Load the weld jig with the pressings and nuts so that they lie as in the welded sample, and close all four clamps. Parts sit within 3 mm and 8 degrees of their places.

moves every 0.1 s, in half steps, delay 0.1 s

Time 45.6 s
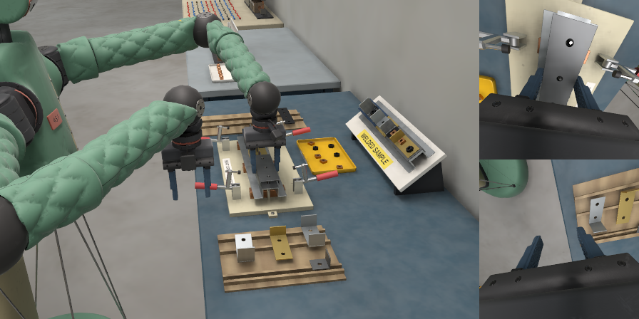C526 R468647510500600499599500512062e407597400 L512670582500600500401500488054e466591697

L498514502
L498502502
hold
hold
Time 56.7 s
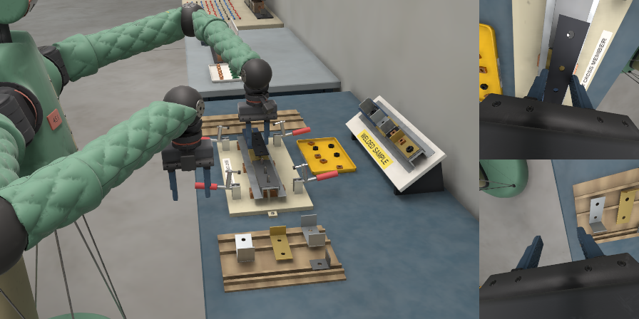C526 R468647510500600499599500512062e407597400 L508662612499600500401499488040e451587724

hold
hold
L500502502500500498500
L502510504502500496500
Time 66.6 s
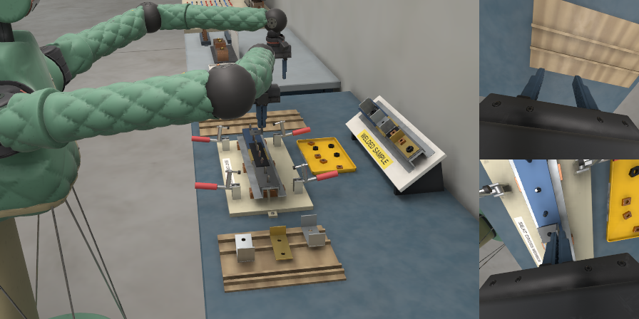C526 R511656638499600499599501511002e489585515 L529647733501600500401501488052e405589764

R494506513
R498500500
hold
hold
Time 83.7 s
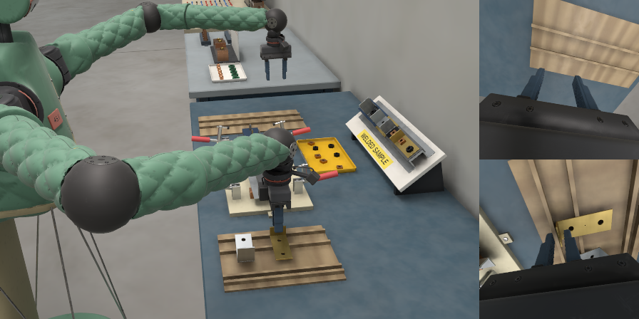C526 R518679521500600500509500400019e443595422 L529647733501600500401501488052e405589764

hold
hold
R498496500500500500481
hold
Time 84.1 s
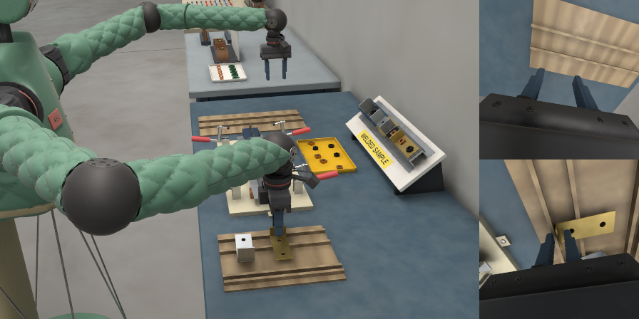C526 R518680521500600500509500400016e443596422 L529647733501600500401501488052e405589764

hold
hold
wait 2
R498482498 L504500482500496500500
R498464500 L511504461500490500496
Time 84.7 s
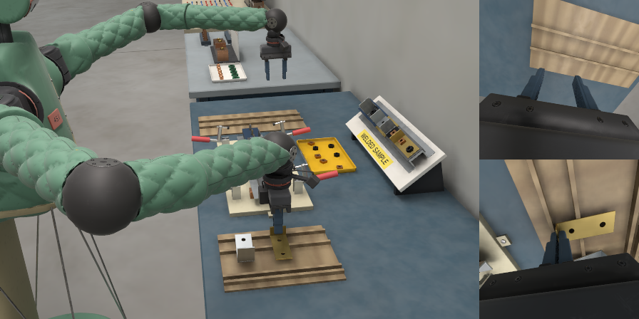C526 R518680521500600500509500400003e443596422 L529647733501600500401501488052e405589764

R498438504 L522512434500482500500e556500468
R499422512500498500500 L528516417500478500493e565500461
R496420536 L532520403500474500500e576500453
R492436564 L534522401500472500497e574504450
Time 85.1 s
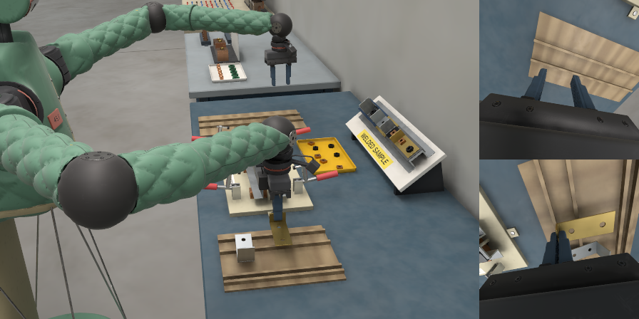C526 R518668522500600500509500400003e442592422 L534650720501600500403501477045e412589760

R490456587 L536522400500472500500e579508445
R488474599 L536522398500472500497e580510441
R488488599500498500500 L534520401500474500500e574508440
R488490603 L535520395500472500496e576510435
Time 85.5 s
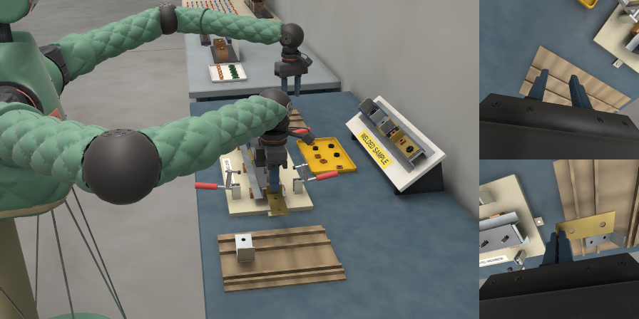C526 R516659539500600500510500400003e451586431 L542655699500600500410500457039e425589751

R488490599 L534520399500472498500e574510432
R486490601 L534520397498472498497e573510428
R486492599 L532520399498474500500
R488492601500498500500e558494589 L534522397500472500497
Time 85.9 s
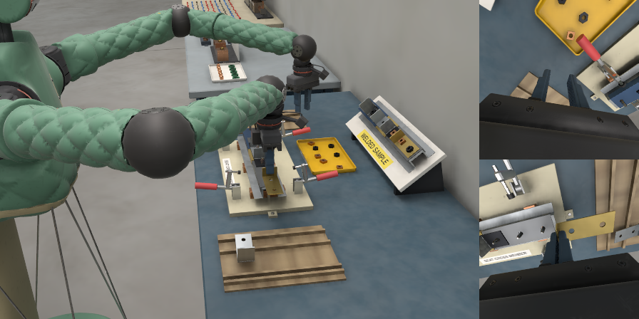C526 R514658561500600500511500401003e463583446 L550661676500600500421500439032e439589738

R491496594e552494587 L533528407500472498500
R490500587e547500582 L528538417500472498500
R490506563500500498500 L514542451500480500500
R494508538 L502534482500488500500
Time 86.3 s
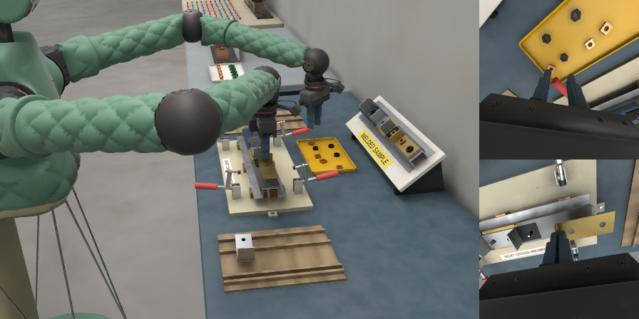C526 R512658583500600500511500401003e475581466 L558669655500600500437500423029e452593723

R494506517 L496520500
hold
hold
hold
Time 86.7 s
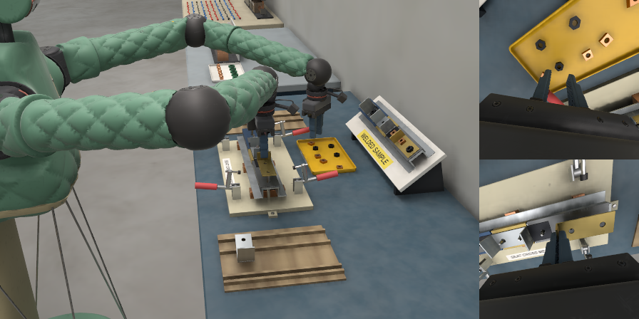C526 R512659587500600500511500401003e476581467 L558673654500600500440500420029e452594723

R498504498500500502500
R498512498500498504500
R498516500
R498518500
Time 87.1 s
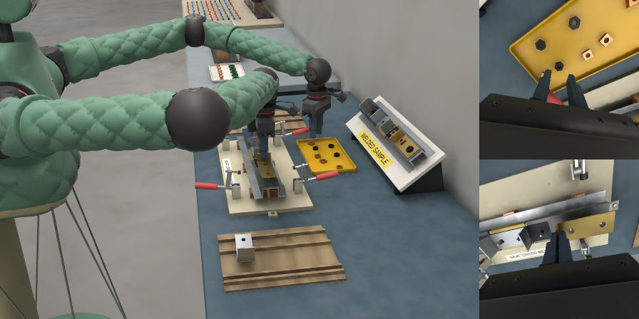C526 R512661586499600500512500401003e476583467 L558673654500600500439500420029e452594723

R498520500
R498518500500500500511
R498510500
hold
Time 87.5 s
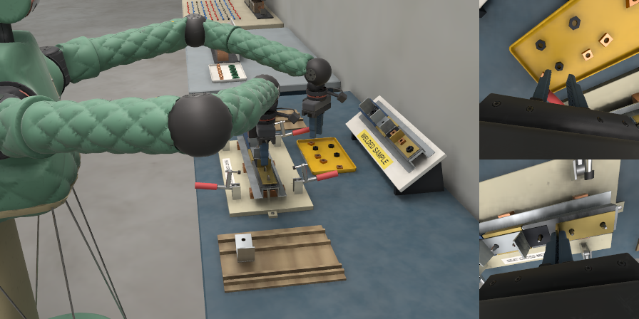C526 R512666587498600500512500401003e477585468 L558673654500600500439500420029e452594723

hold
hold
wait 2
R498482500 L498512500498502498500
R496464496 L498528500498506498500
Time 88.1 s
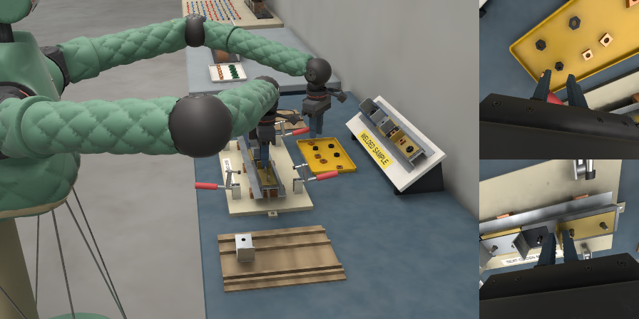C526 R512666587498600500512500401014e477585468 L558673654500600500439500421029e452594723

R488450480 L498542500500506500500
R477448459e480480467 L498548500500504500500e517534478
R466460432 L498540498
R458476414500500498500 L498520498500500500471
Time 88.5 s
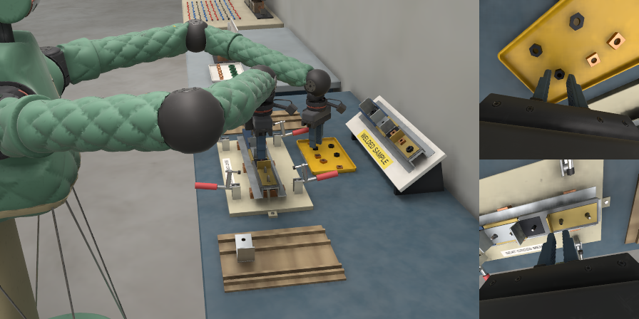C526 R508656578499600500512500401014e471580459 L558684654501600499436500423029e453600722

R453486406 L496508498
R451488402 L498504500
R453488406e442508425
R453488406e437508424
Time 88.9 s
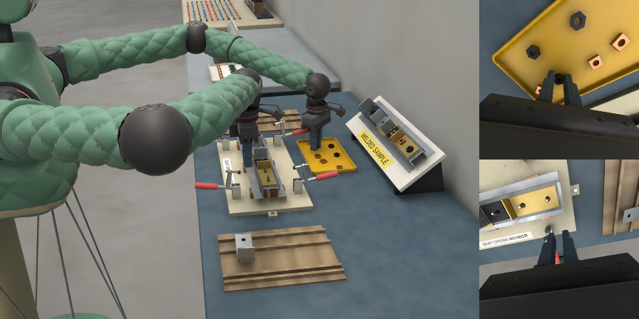C526 R498653558500600500512500401014e457581439 L558685654500600499437500423018e453601722

R453488406e431514421
R453488406e428520425
R453488406e422524424
R453488408e420526430
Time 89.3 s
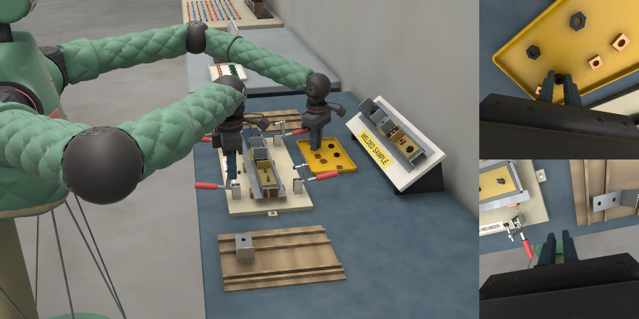C526 R488651537500600500512500401014e439585421 L558685654500600500437500423018e453601722

R451488406e413524433
R453486408
R452486410
R453486408
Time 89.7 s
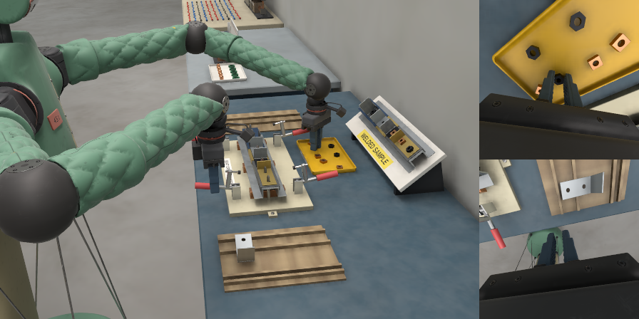C526 R478649517500600500512500401014e417591406 L558685654500600499437500423018e454601722

R454488410500500500500
R459490419
R467490438
R478492461498500500500
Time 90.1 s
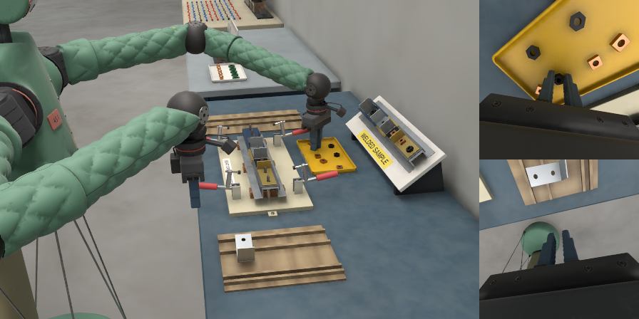C526 R469647499500600501512501401014e396599396 L558685654500600500437500423018e454601722

R488494482
hold
hold
R500498502
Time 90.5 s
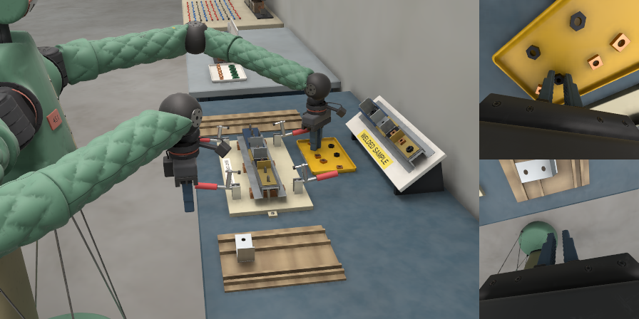C526 R468647497500600500512500401014e393600395 L558685654500600499437499423018e454601722

hold
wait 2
R498496504
hold
hold
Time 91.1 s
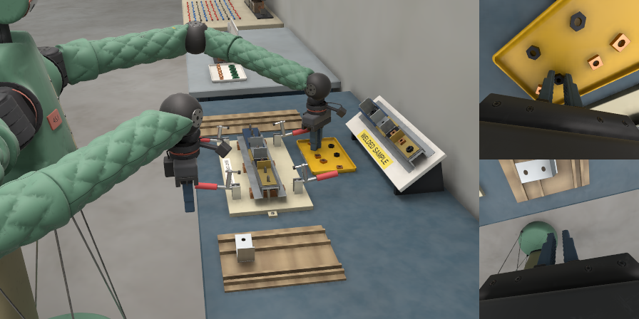C526 R468647497500600500512500401014e393600395 L558685654500600499437500423018e454601722

hold
R504500500502500500500 L498482502
R512504499 L498462502500498498500
R516508500504502500500 L496432502500490498500e505476493
R518510500506502501500 L494410499500482500500e503464492
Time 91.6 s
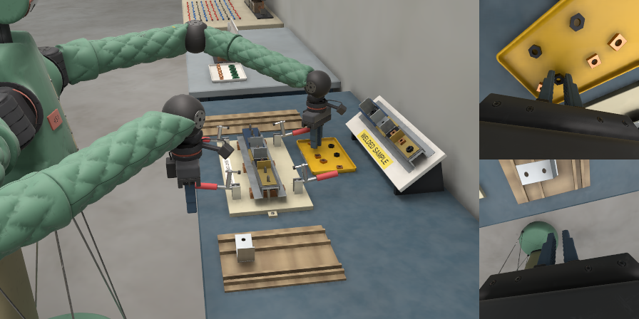C526 R471648497500600501512501401014e394600396 L558681654501600500438500422018e453597723

R525512497508500499500 L488398499500474500500e498458496
R535518496508500499503 L474398495500468500500e494452499
R541522497510502501500 L451414490500466500500
R540520499510502501500 L429438484498466502500
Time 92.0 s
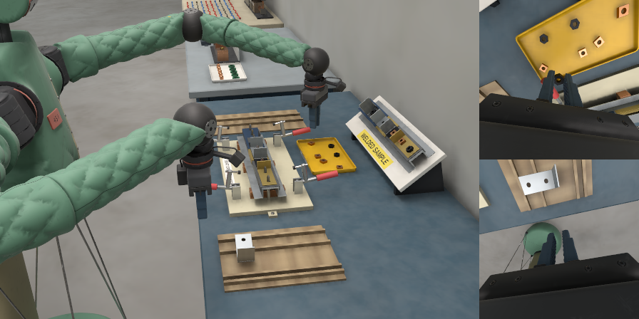C526 R476652496500600507511507401014e394601396 L555662653501600500453501412018e450589725

R542522499510502501500 L410462479498466502500e472476529
R543522497510502501500e527494509 L400484478500468502500
R543524495510502501500e527490509 L394494475500470502500
R541522497510500499500 L394498473500472502500
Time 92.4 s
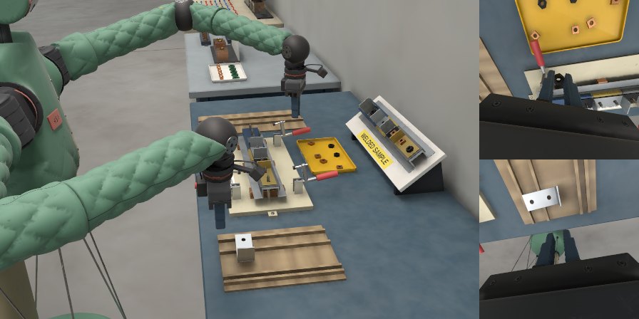C526 R487658495498599515509515402017e399600397 L535653648501600500479500402018e440581735

R539520497510500499503 L396500474500472500500
R537520496510502501500 L398504474498472500500e479500522
R528518499508502501500 L408518477498472502500e484500516
R518516502 L423530483500472502500
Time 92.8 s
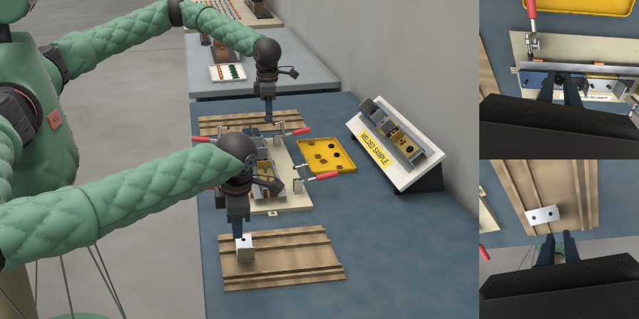C526 R496663494497597523509523403020e402600398 L513654642502600500500500400018e434579741

R512514501502500498500 L455538491500480502500
R508510501504500500500 L484536498
L496524502
R500500502
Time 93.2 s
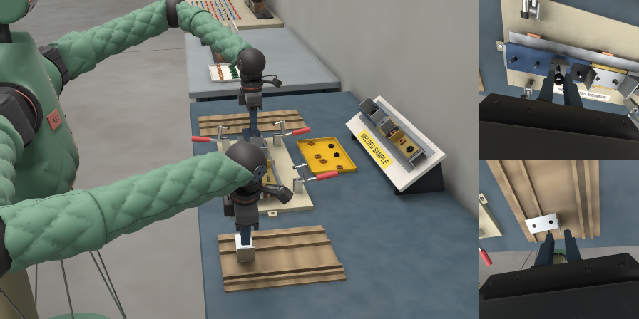C526 R498666494497597525509525404020e403601399 L506661640501600500511500401018e434581742

hold
hold
hold
R498496502
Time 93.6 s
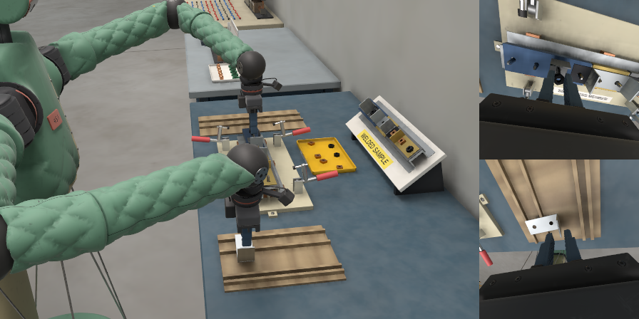C526 R498667494497597526508526404020e403601399 L505662640501600500511500401018e434582742

L500498504
hold
L498498504
hold
